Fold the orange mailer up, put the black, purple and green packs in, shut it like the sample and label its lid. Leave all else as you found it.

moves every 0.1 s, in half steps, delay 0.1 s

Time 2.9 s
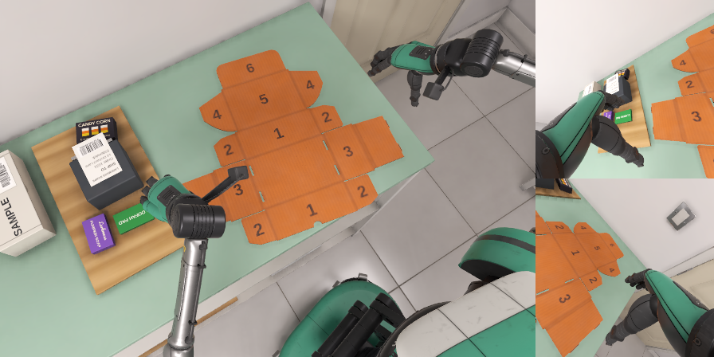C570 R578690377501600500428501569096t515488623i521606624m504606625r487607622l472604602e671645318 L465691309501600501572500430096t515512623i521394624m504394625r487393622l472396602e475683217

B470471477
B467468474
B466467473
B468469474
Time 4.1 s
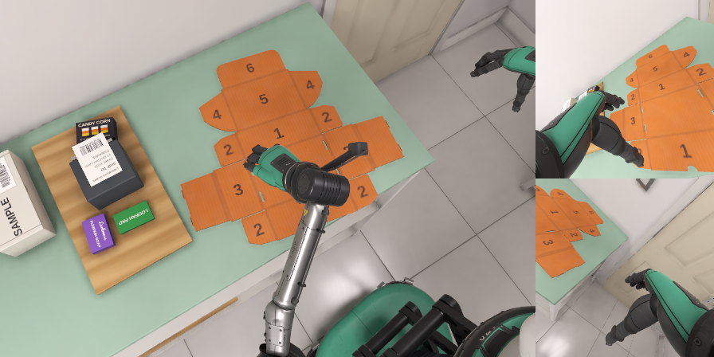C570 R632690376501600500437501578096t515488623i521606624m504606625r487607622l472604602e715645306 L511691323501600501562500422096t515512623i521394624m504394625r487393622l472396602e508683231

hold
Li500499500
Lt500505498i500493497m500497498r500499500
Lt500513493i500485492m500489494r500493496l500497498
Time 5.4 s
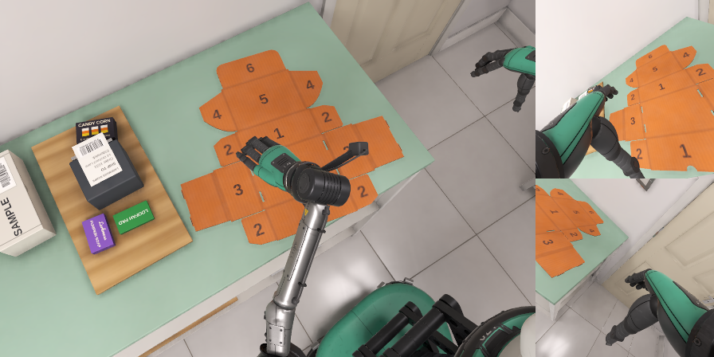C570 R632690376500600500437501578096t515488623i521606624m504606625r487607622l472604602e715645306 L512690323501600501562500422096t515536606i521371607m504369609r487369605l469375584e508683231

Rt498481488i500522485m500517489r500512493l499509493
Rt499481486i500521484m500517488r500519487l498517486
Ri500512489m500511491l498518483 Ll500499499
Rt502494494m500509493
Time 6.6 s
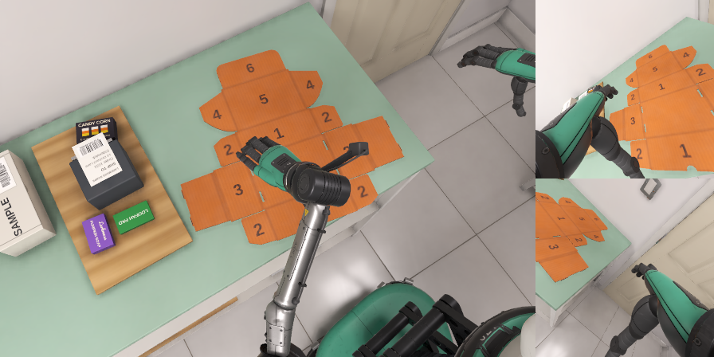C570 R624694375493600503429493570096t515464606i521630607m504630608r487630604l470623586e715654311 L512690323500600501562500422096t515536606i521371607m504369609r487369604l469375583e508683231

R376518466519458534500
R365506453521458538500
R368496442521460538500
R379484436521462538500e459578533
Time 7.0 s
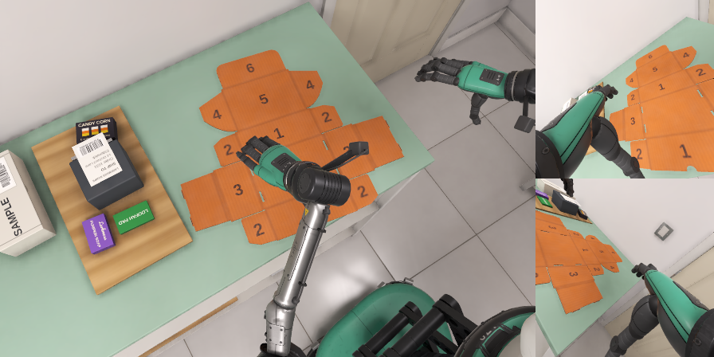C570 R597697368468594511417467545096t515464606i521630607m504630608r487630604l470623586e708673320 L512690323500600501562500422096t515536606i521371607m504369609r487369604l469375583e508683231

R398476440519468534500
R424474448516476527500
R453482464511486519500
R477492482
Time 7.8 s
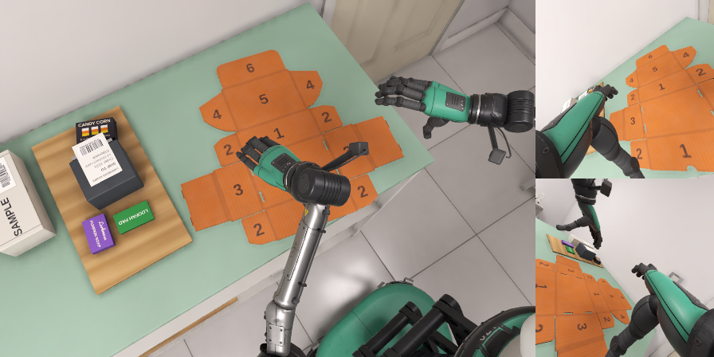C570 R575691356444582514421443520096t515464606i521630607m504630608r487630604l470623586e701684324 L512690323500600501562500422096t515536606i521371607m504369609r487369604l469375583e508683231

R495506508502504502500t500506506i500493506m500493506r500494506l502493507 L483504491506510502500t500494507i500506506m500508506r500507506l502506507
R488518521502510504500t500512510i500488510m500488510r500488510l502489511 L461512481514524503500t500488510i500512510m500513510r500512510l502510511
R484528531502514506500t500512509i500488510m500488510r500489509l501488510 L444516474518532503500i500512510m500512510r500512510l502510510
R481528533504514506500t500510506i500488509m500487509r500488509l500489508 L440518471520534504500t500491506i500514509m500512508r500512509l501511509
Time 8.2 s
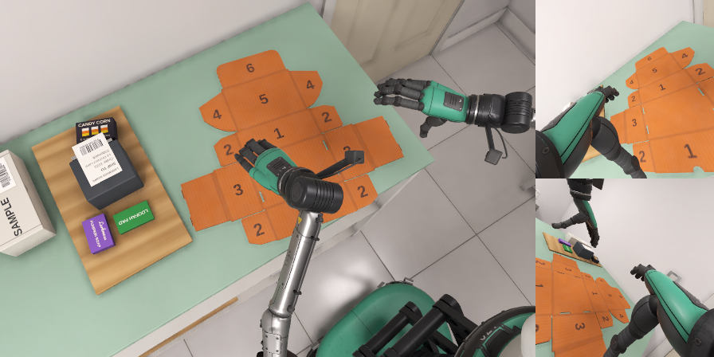C570 R574694359443581517423441523096t515471613i521622614m504622616r487623611l472613596e699687325 L507692321499600507553506416096t515529613i521378614m504379616r487377612l471382592e505687221

R483528533504514506500t500506503i500487508m500487507r500488508l500491506 L442516471520534506500t500494503i500514508m500512507r500513508l501511509
R483528533504514506500t500504502i500486507m500487505r500488507l500490506 L444518474520534506500t500496502i500513507m500513506r500513506l500510507
R485528533504514506500t500503502i500485505m500488503r500487504 L444518474520534504500t500496502i500512505m500512504r500513503l500510507
R484528531504514506500t500505503i500488503m500489502r500487501l500494503 L440518473520534504500t500495503i500511502m500511501r500512501l500508505
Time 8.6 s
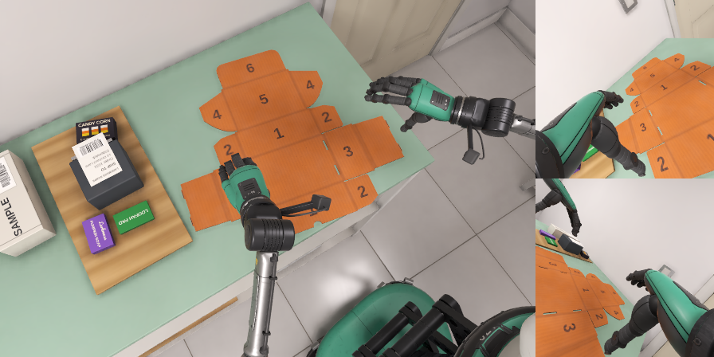C570 R570699366442578524428437529096t515480618i521606624m504606624r487608621l472601604e695695325 L495695317499598521531520407096t515520618i521394624m504394625r487393621l472395602e503692206

R484528531503516508500t500508504i500491501m500490501r500488500l500493503 L440518471520534504500t500493504i500510501m500512500r500512500l500506503
R483528533503516508500t500508504i500490500m500487500r500488500l500491503 L440518471520534504500t500493504i500511500m500512500r500513500l500505502
R483530533504514506500t500511504i500489500m500488500r500487500 L440518473520534504500t500490504i500511500m500512500r500513500l501508503
R483528533504514506500t500511502i500490500m500488500r500488500l500491501 L440516475522534506500t500488502i500511500m500512500r500513500l500510502
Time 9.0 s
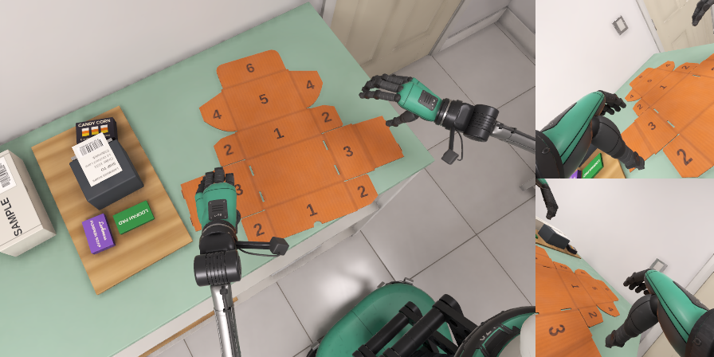C570 R567706374441574533435432535086t515489623i521590626m504590625r487590622l472590609e689705323 L481699311504593536504536407087t515512623i521410626m504410625r487411621l473408608e503695198

R484530531504514506500t500509501i500489500m500490500r500490500l500493501 L442518475522534506500t500489501i500510500m500510500r500505500l500507501
R484528531504514506500t500510500i500496500m500495500r500495500l500494500 L442518477520534506500t500488500i500504500m500505500r500505500l499502500
R484528531506514506500t500511500i500496500m500496500r500497500 L452518494518522505500t500489500i500504500m500503500l499498499
R486526529504514506500t500511500i500498500 L466518519518504505500t500488500l499497498
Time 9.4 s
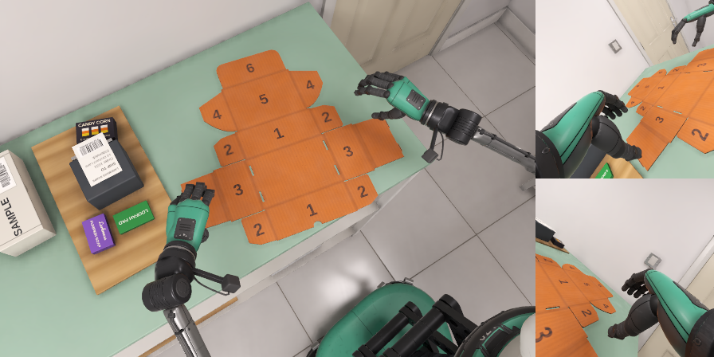C570 R564711380441571539441429539066t515501625i521581626m504581625r488581621l472582609e681715319 L470702308510588547485548413065t515499624i521419626m504419625r488418621l474418611e504698201

R490520521502512504500t500511500 L483520543516486503500i500501500m500501500l499497498
R495510512502506502500t500505500i500496500m500498500 L491520560514476503500t500488499i500508499m500504499l499500498
Rt500499500i500499500m500500499 L495518568514470503500t500498500i500501500m500501500l499495498
Rt500503500m500501500 L497518570516468503500t500494500i500502500m500502500l499499498e513518519
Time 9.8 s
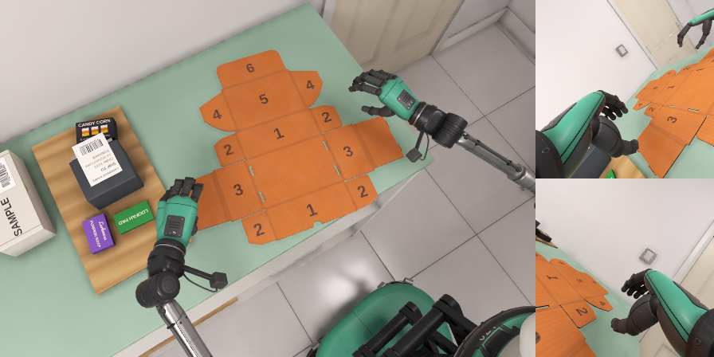C570 R562715384442568544446427541052t515512625i521578626m504579625r488580621l472582609e677719317 L466706317503583556492556418048t515486624i521424625m504422625r488420621l473418611e507702205

Rt501512499i500495499m500498500 L497520570516468503500t500501500i500496500m500498500l500501499
Rt500501500i500501500m500500501 L497520568516468503500m500499500l500503500
Rt500501500 L499520568516468501500
Rt500496500m500501500 L499518570516470501500
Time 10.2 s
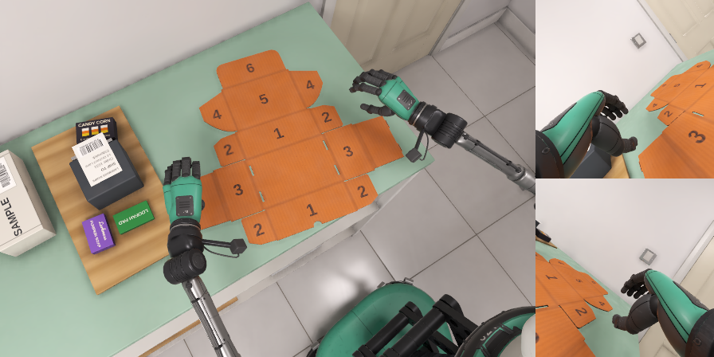C570 R562715384442568544446427541046t515516624i521577625m504578626r488580621l472582609e677719317 L464710332489576564510565424050t515485624i521421625m504421625r488420621l473418609e510706211

R500502500 L499518570516470503500
R500506502 L499518570516470503500
R498526506 L500534554512478503500
R497548512 L497556536
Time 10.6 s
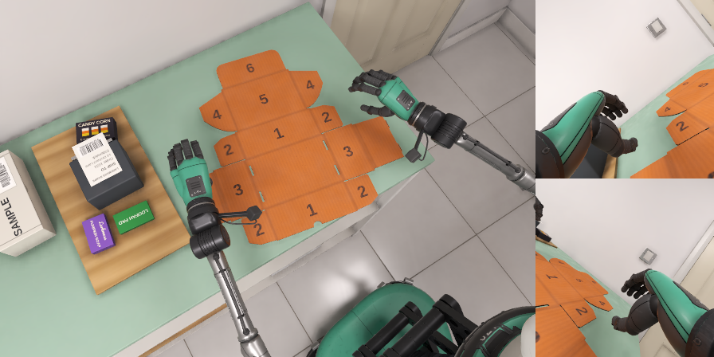C570 R562716384442568545446427541050t515514624i521579626m504579625r488580621l472582609e676720316 L463714346475569568524572435050t515486624i521421625m504421625r488420621l472418609e517710223

R495556512 L495562516502496502500
R495548508 L495548508
R498534502 L500536504
R502526500 L498524502
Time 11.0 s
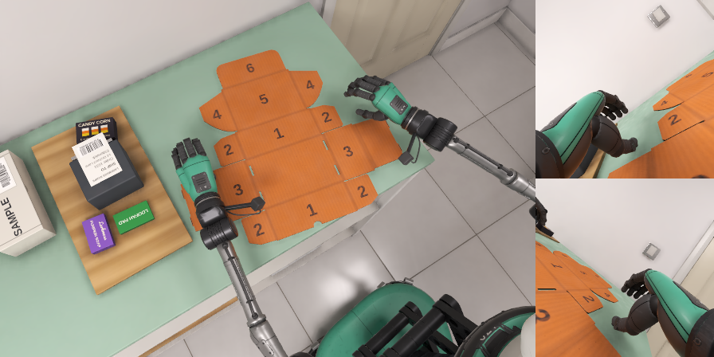C570 R561726386442568544446427541050t515514624i521579626m504579625r488580621l472582609e675723314 L463726350473568568525573437050t515486624i521421625m504421625r488420621l472418609e517709225

R502514500 L500516498
R500510500 Lt499503501
Lt499506501
Rt499496501 Lt499508501
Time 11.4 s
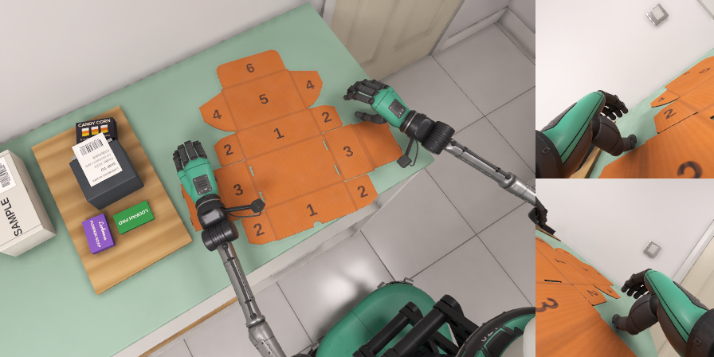C570 R561728386442568545446427541046t516517624i521579626m504579625r488580621l472582609e675723313 L463727349472568568525574437045t516480624i521421625m504421625r488420621l472418609e517709225

Rt499495501 Lt499509501
R500504494 L506506494t499510501
R503502482t499493500 L512502481t498511501
R504500474498490496500 L517498463494508500500t499512500
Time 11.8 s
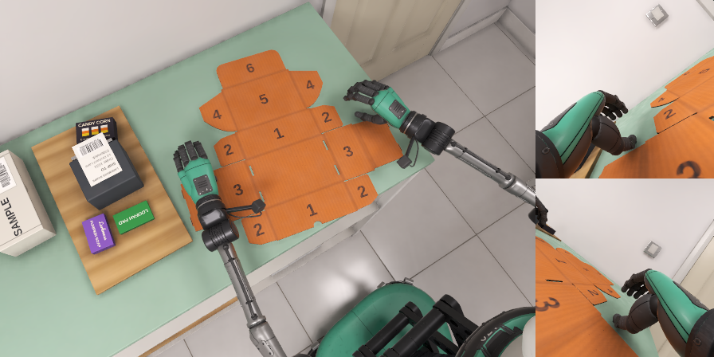C570 R561728385442568544446427541045t514519624i521579626m504579625r488580621l472582609e676724312 L464727348472568568525574437045t515481624i521421625m504421625r488420621l472418609e518712224

R504498474497480492500t500491500 L522498454490518501500t499513500
R500500478497470488500t500491500 L524502448484526501500t499512500
R497502482495466486500 L528508446482530501500t500510500
R501504490495472486500t501493501 L526508456484526499500
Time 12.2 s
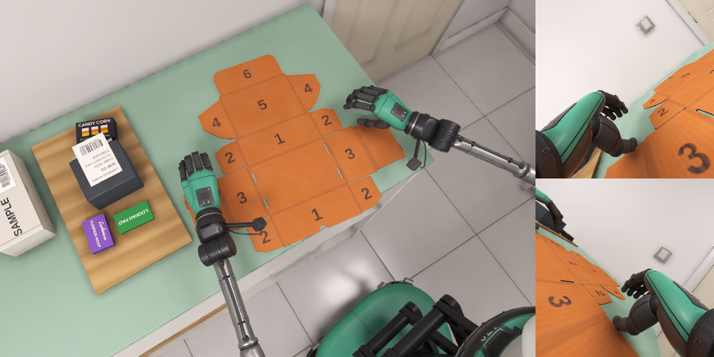C570 R561728379440573532434432531049t513515624i521579626m504579625r488580621l472582609e683708323 L468726338481573566514568428050t514485624i521421625m504421625r488420621l472418609e510706211

R506504496495482490500t502493501 L520508471488520499500
R502504496496486494500 L516508481492514499500
R498504494498488496500t502492500 L513508483494512500500
R498504494498488496500 L513508483494512500500t501510500
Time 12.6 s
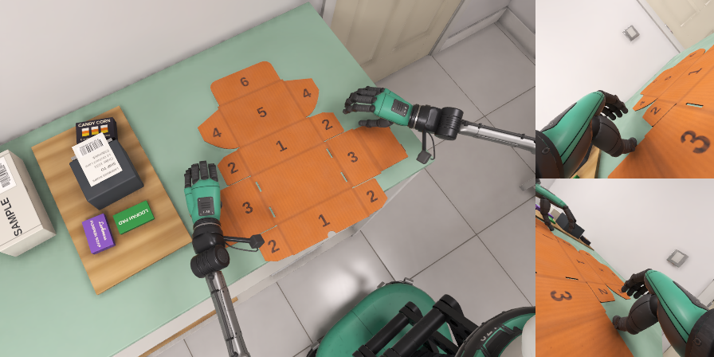C570 R562728378441577524427436525049t514515625i521579626m504579625r488580621l472582609e685692331 L472727333488577563506564423050t514485624i521421625m504421625r488420621l472418609e509705206

R495506490496488494500t502492500 L511508483494512500500
R498506494498490494500 L511508485492512499500t502510501
R498506494498488494500t502492500 L514508481492512499500t503510501
R502506496499486492500 L518508477492514499500t503511501
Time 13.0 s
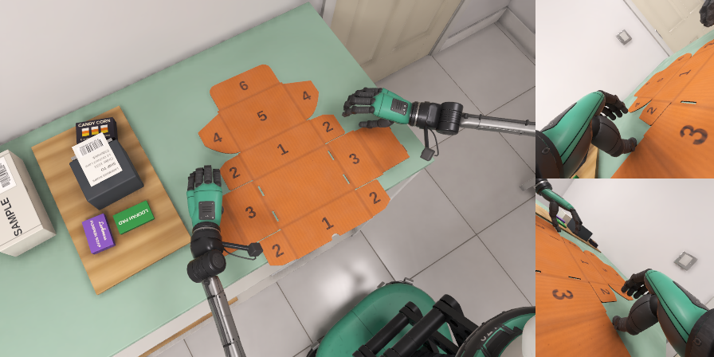C570 R562728377442579519423439519049t514515624i521579626m504579625r488580621l472582609e682677336 L474727330492579561499561421050t514485625i521421625m504421625r488420621l472418609e508705204

R502504494499484490500 L520508475490516497500
R501506492497482490500t502491500 L520510475490518497500t503511500
R499506490497476490500 L524510470488522499500
R499506486497470486500e447446506 L531512460484528499500
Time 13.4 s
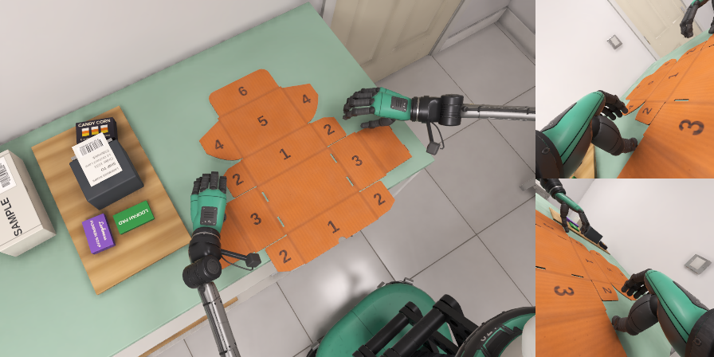C570 R562729376445583510418444510050t515514624i521579626m504579625r488580621l472582609e674662338 L478727325500583556489556418050t514485625i521421625m504421625r488420621l472418609e507704202

R499508482497464482500e450456502 L538512453482532499500
R500508480497462482500e452472502 L542512451480534496500e491484483
R502508480497464482500t501493501e456486503 L542512453480534496500
R502508480499464482500e458490501 L542510455480534496500
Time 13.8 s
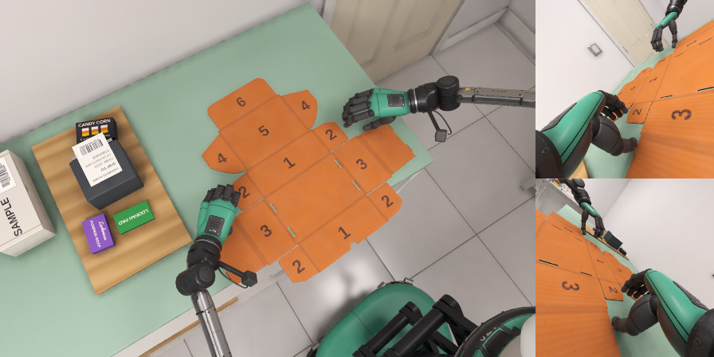C570 R563729372454589497412454490052t516512624i521579626m504579625r488580621l472582609e665655338 L486728315511589544471546416051t514486625i521421625m504421625r488420621l472418609e506701198

R506510480499474486500e472498502 L535512461486526497500t504510499
R508508481499486492500t501494500e498500500 L526510472
R507508485e508504501 L518510481
Re508508501 Lt503507500
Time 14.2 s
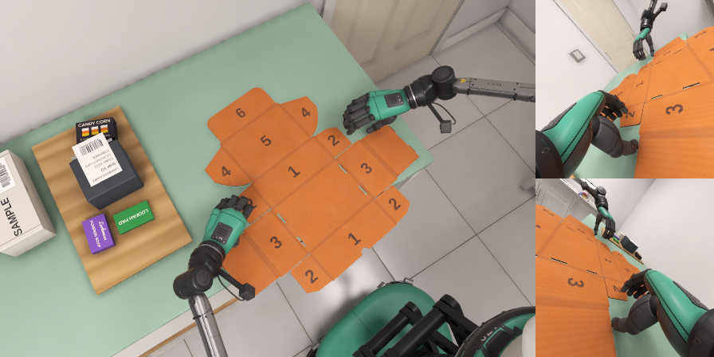C570 R565730369460591491411459479050t513514625i521579626m504579625r488580621l472582609e663655338 L491728309516591538462541417052t515488624i521421625m504421625r488420621l472418609e505700196

R498506494t503494500
Lt503506501
Ri500499500m500499500l500498500 Lt503507500i500498500m500498500r500498500l500498500
R496492496t501504500i500493500m500494500r500494500l500493500 L500504504t503513500i500493500m500492500r500493500l501495500
R496468498t501511500i500488500m500488500r500488500l500487500e512498499 L493494513504500496500t503515500i500493500
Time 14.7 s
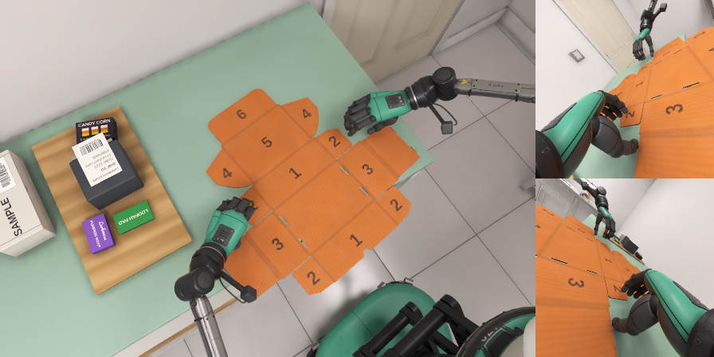C570 R565729369461591491411460479051t514512624i521579626m504579625r488580621l472581609e663655338 L491728308516591538462541417054t516488624i521420625m504420625r487419621l472417609e505699196

R494446502t500512500i500487500m500488500r500488500l500488500e522492500 L488488519513502493500
R496438502t500512500i500493500m500495500r500490500l500494500e522492498 L489488517523502490500t499510499l500498500
R496452500t500503500l500497500e514492497 L493492515527500488500t497504499l499498500
R498476500t501511498i500492498m500496499e506496498 L495494514529500488500t496500499l499498500
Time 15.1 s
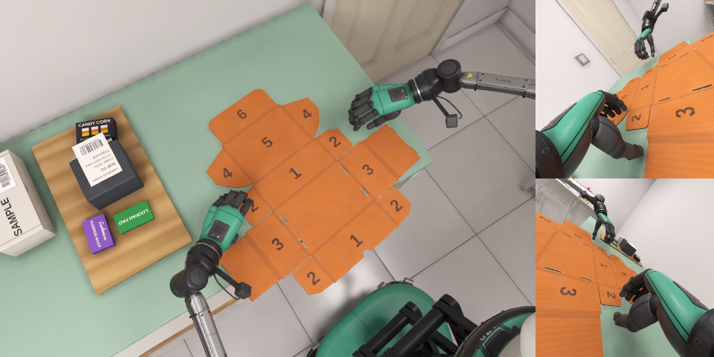C570 R564719369461591491411459479027t515524625i521566626m504567625r488567622l472568609e667653337 L489725313522586547464551422074t519503624i521414625m504413625r487413621l473412609e507703199

Rt500502500i500498500m500497500 L495496514529500486500t497495500
Rt500505499i500497499m500498499 L493496513531500486500t497494500
Rt501516496i500493498m500496499 L495496514531500488500t498494501
Rt499500500i500502500m500499500 L495496514529502488500t499495500
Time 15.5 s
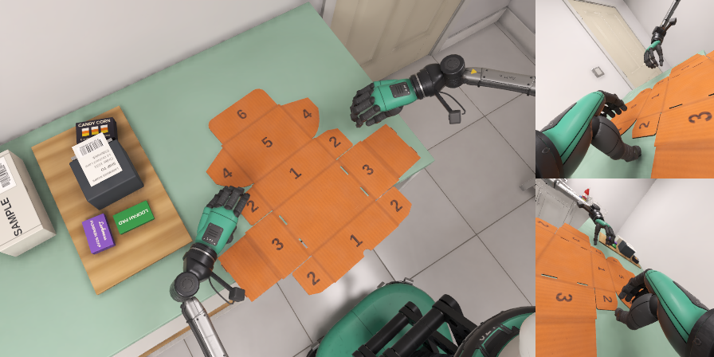C570 R564718369461591491411460479019t515530624i521562625m504565625r488565622l472567609e668653337 L488724316529572563470570435070t515498624i521413625m504413625r487413621l472411609e510710202

Rm500500501 L497496510523500490500
Lt500498500
Rt500496501
L500500500
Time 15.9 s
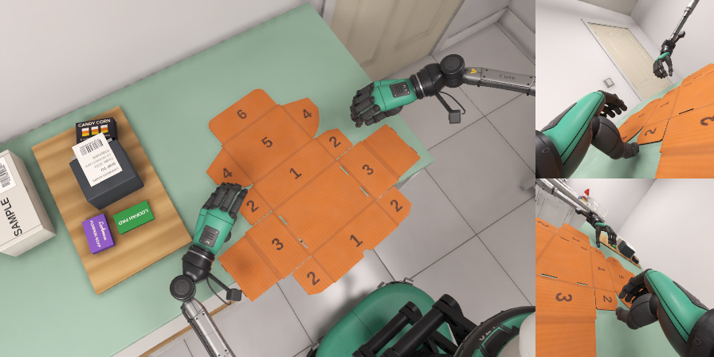C570 R564718369461591491411459479020t515529624i521564625m504564625r488565622l472567609e667653337 L488723318533561572474579444066t515494624i521413625m504413625r487413621l472411609e513712205

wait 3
R492500497502500502500
R479498490503500508500
R460496479507500515500
R440492471510504521500
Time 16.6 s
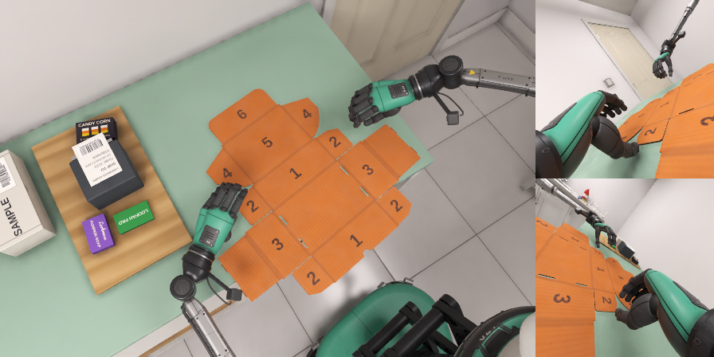C570 R561718368457590492413457478020t515529624i521564625m504564625r488565622l472567609e667655338 L488723318533562572474579444066t515494624i521413625m504413625r487413621l472411609e513712205

R427490462514506525500e490524505
R419486456516510527500e485532507
R418486449516514525500e485542507
R426488446516518521500e492550505
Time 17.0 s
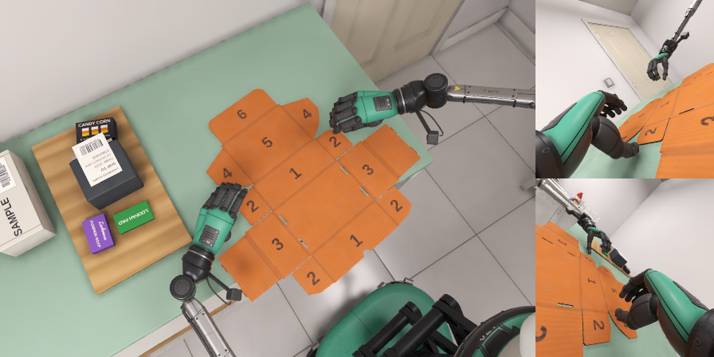C570 R545715361442582504420445478020t515529624i521564625m504564626r488565622l472567609e664661339 L488723318533562572474579444066t515494624i521413625m504413625r487413621l472411609e513712205

R438490443519520514500
R455496438518518501500
R473504434517516491500e496564500
R494508427516510481500e500566498
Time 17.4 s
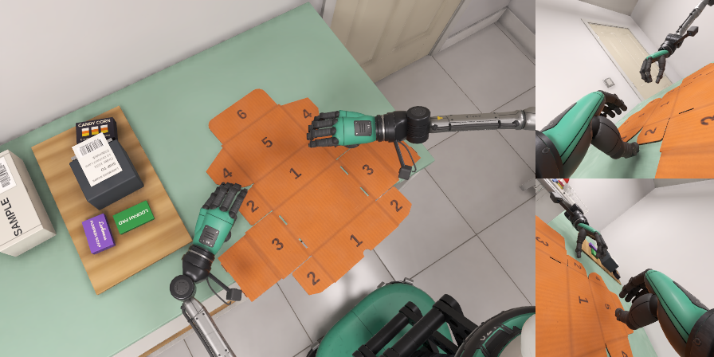C570 R533714349440577521420443481020t515529624i521564625m504564626r488565622l472567609e662672340 L488723318533562572474579444066t515494624i521413625m504413625r487413621l472411609e513712205

R516518421514500471500e504570494
R532516418515490465500e505562490
R547514415515480463500e507556489
R559510418513472463500e509550489
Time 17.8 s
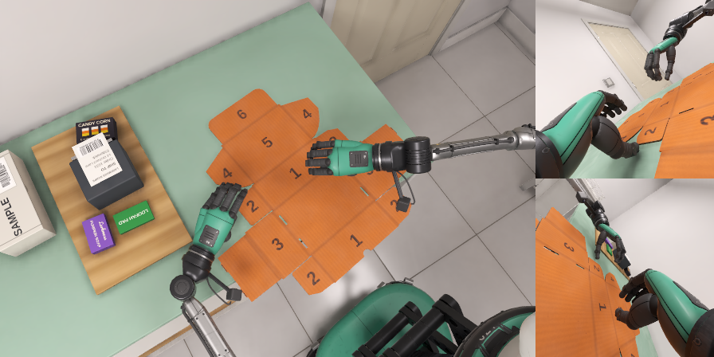C570 R537717333456585528411463474020t515529624i521564625m504564626r488565622l472567609e663685338 L488723318533562572474579444066t515494624i521413625m504413625r487413621l472411609e513712205

R566506423513466465500e511548489
R567502433512462471500e511542487
R563498443512462475500e511534489
R556496454510466481500e507526489
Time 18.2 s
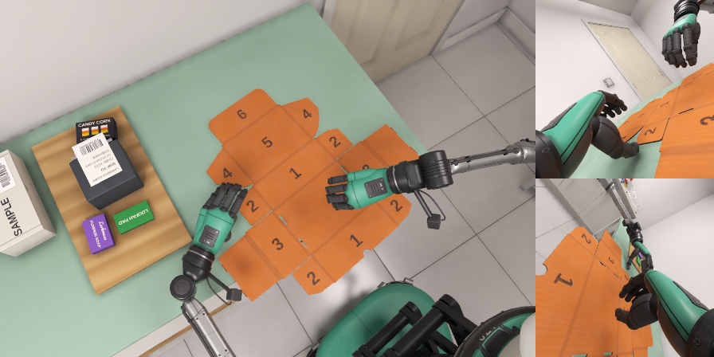C570 R551719318469591527414486450020t515529624i521564625m504564626r488565622l472567609e666694335 L488723318533562572474579444066t515494624i521413625m504413625r487413621l472411609e513712205

R545496465507472485500e507520492
R532498478505480490500e504514494
R515500489502490494500e500508498 L500500500
R504498496
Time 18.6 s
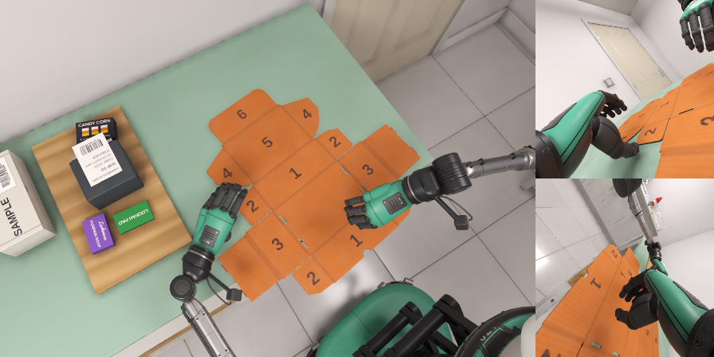C570 R559718311473593526424496435020t515529624i521564625m504564626r488565622l472567609e667697334 L488723318533562572474579444066t515494624i521413625m504413625r487413621l472411609e513712205

hold
hold
hold
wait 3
R498500500
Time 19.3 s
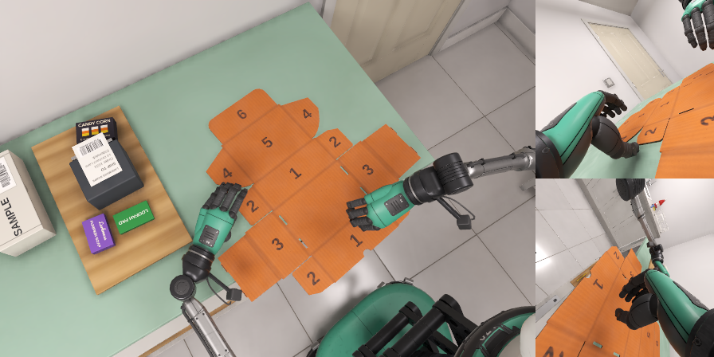C570 R559718311474593526424497435020t515529624i521564625m504564626r488565622l472567609e667697334 L488723318533562572474579444066t515494624i521413625m504413625r487413621l472411609e513712205

hold
hold
hold
R505532492
R507562483
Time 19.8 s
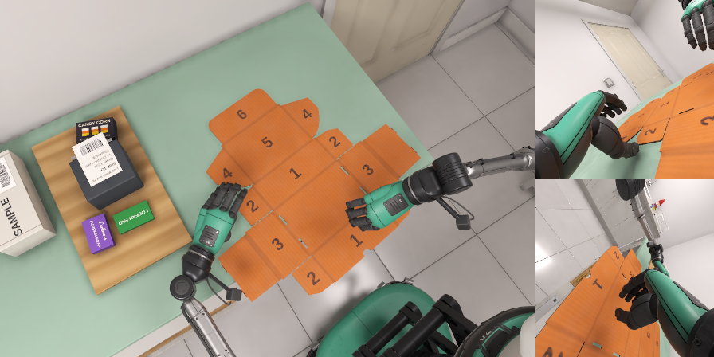C570 R559718311473593526424497435020t515529624i521564625m504564626r488565622l472567609e667698334 L488723318533562572474579444066t515494624i521413625m504413625r487413621l472411609e513712205

R507572483
R503556488
R502542494
R500528498 L502500502
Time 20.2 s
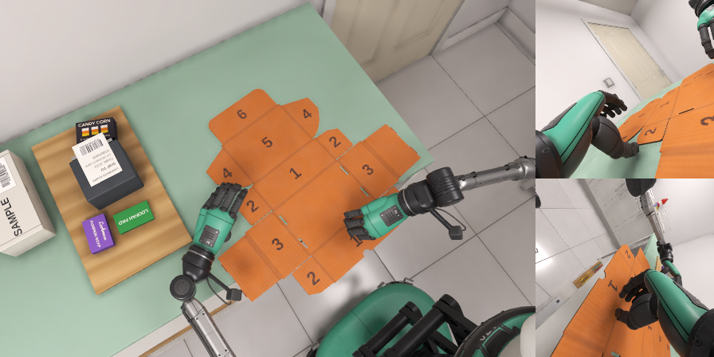C570 R560731308474593526424497435020t515529624i521564625m504564626r488565622l472567609e670702331 L488723318533562572474579444066t515494624i521413625m504413625r487413621l472411609e513712205

R500518500502500500500 L511500507500502500500
R500514500 L521500516
L532500525
R500504502 L540500529
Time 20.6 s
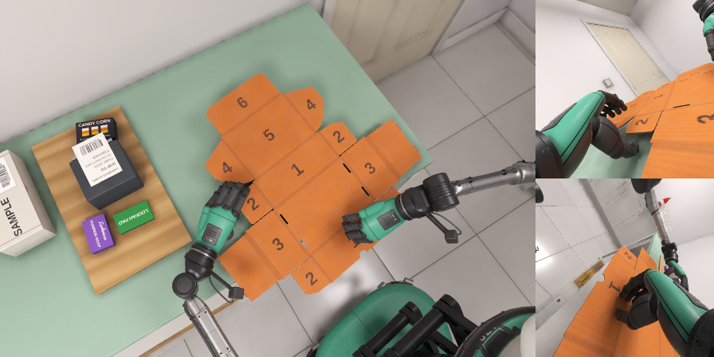C570 R560735307473592527424497435020t514529624i521564625m504564626r488565622l472567609e670703331 L490723320533562571474579444066t515494624i521413625m504413625r487413621l472411609e513713206

R500500502 L544500529e506508502
R498494502 L542500527e504506502
R496482502t501500501 L527500518
R492470505 Lt501499500
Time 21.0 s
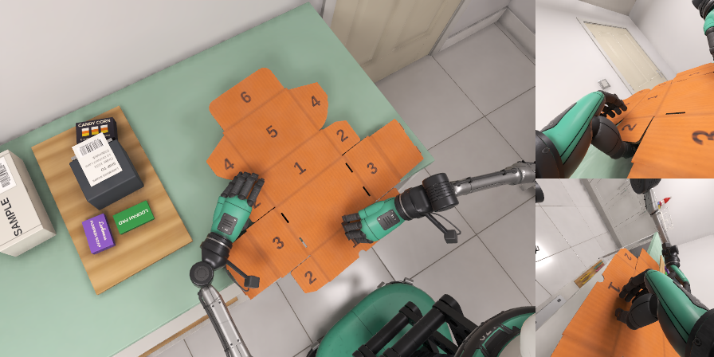C570 R560734308473593527424497435020t515529624i521564625m504564626r488565622l472567609e670703331 L499723326534562571474579444066t514494624i521413625m504413625r487413621l472411609e515714207

R481466513
R466468523498500500500
R447476538
R432482549496500498500t500500499
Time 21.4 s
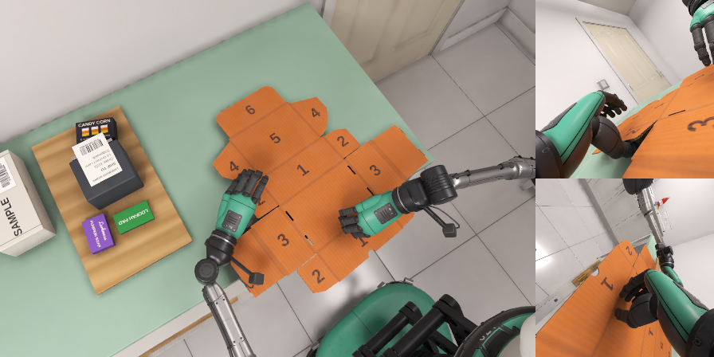C570 R555728311474593526424497435020t515529625i521564625m504564626r488565622l472567609e663701333 L500723326533562571474579444065t515493624i521413625m504413625r487413621l472411609e515714207

R428488553
R432492549498500498500 Lt501500501
R451504534
R472516520500500500500
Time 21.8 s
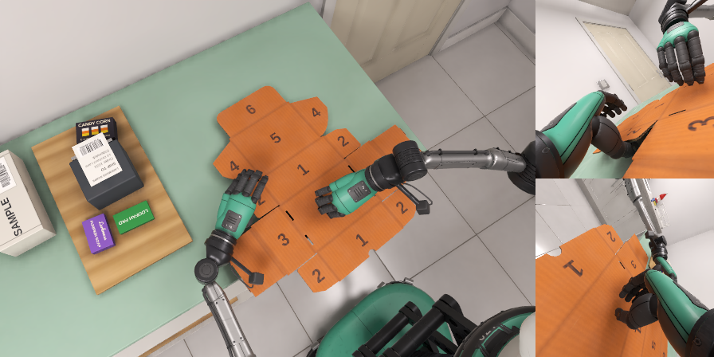C570 R541726322475594524424497435020t515529624i521564625m504564626r488565622l472567609e649700333 L499723326533562571474579444065t515494624i521413625m504413625r487413621l472411609e515714207

R491526509 Lt500499500
R498530502 L502498500
R502532500
R502532500
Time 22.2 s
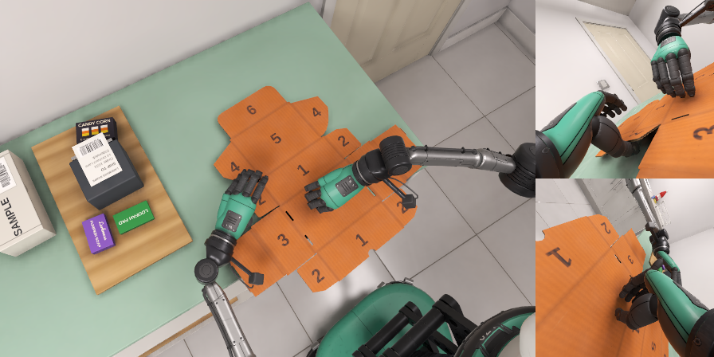C570 R539731324475594524424497435020t515529624i521564625m504564626r488565622l472567609e649702332 L500723326533562571474579444066t515494625i521413625m504413625r487413621l472411609e515714207

R502526500
Ri501502501 Lt500499500
hold
hold
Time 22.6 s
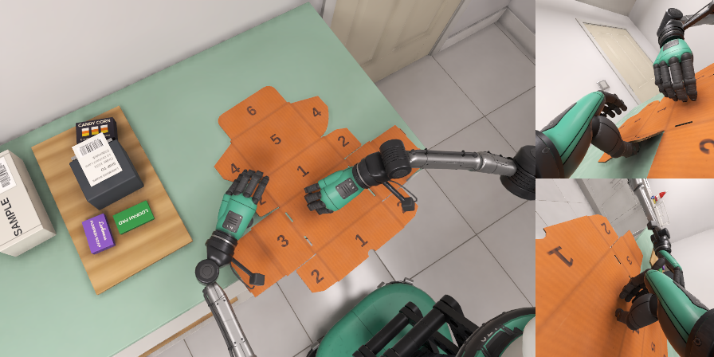C570 R538732323474593525424496435020t514529624i520563624m504564626r488565622l472567609e649703331 L500723326533561571474579444066t515494625i521413625m504413625r487413621l472411609e515714207

Rt501501501
Ri502503502
L496502504t500498499
Ri502504502 L494502506
hold
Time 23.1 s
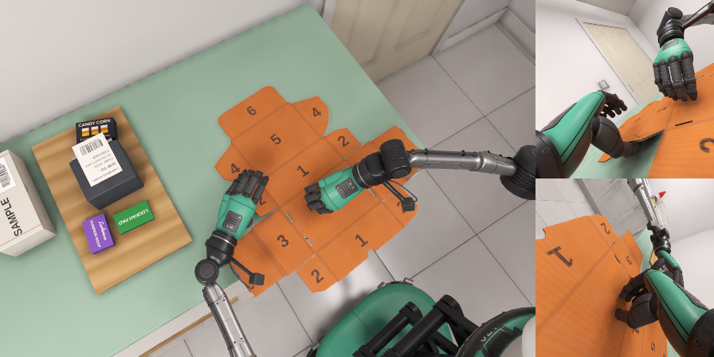C570 R538732323474593525424496435019t515529625i521562625m504564626r488565622l472567609e649703331 L499723326533561571474579444065t515493624i521413625m504413625r487413621l472411609e515714208

Lt500499500
Ri502505501
Lt500499501
Ri502506501 L503494508498500502500t500497500i500505500m500505500r500505500l500504500
Rt501500500 L512478521496502504500t500498500i500511500m500511500r500511500l500509500
L524468532491506509500t500495500i500502500m500500501r500505500l500505500
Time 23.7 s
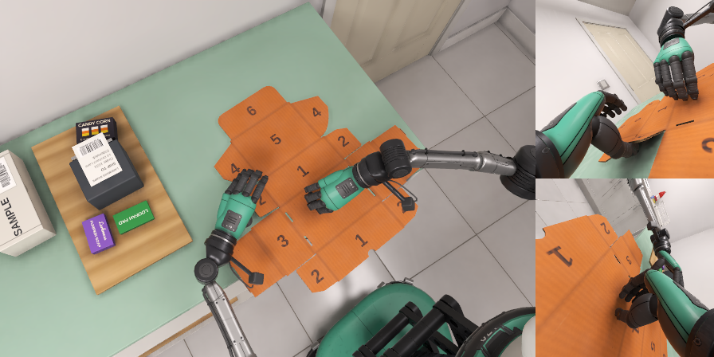C570 R538732323474593525424496435019t515530625i521563625m504564626r488565622l472567609e649703331 L500722327533562571473578444062t515493624i521416625m504415625r488415621l472414610e514713208

Ri502506502 L533470537484510519500t501487500i500502500m500499500
L539480535478514524500t501476498i500505499m500499499
L543494535476514526500t502470496i500511499m500505499
Ri502507502 L545508536476516528500t501480496i500508499m500504499
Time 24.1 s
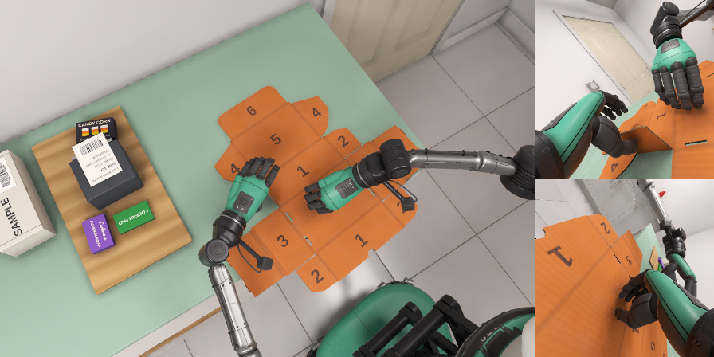C570 R538732323474593525424496435019t515530625i521563625m504564626r488565622l472567609e649703331 L507717333529574560458566438045t515480624i521423625m504418625r487419621l472417609e510706215

L543522535476516528500t501487497i500509499m500509499r500504500l500504500
L538532531476514526500t499516503i500497501m500504501r500505500l500505500e498464546
L530538524478512522500t499521504
Rt500499500i502508502 L513530513480512523500t499524504
